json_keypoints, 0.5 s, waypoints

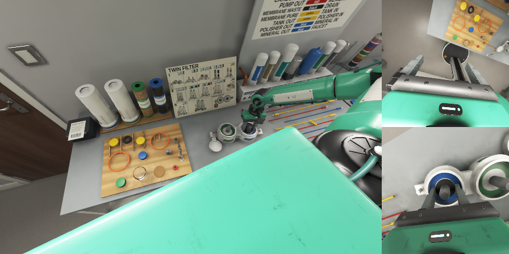R 380 -520 53, -16 6 -99, 37 93 0, 48. L 404 297 549, 0 0 -100, 0 -100 0, 110. Base. Head -25 57. Camera 117 -32 749, 49 -24 -84, -43 -90 0
{"right": {"points": [398.9, -527.5, 171.7, 367.1, -551.7, 53.6, 392.6, -488.4, 53.4]}, "left": {"points": [404.0, 297.0, 668.7, 403.8, 232.0, 548.6, 403.7, 362.0, 548.7]}, "base": [0.0, 0.0, 0.000], "head": [-0.444, 0.989]}

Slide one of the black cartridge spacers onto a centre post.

{"right": {"points": [399.6, -525.6, 172.6, 364.8, -558.1, 54.9, 395.9, -480.9, 53.8]}, "left": {"points": [403.7, 297.3, 668.9, 403.6, 232.2, 549.0, 403.4, 362.2, 548.8]}, "base": [-0.2, 0.1, 0.000], "head": [-0.443, 0.988]}
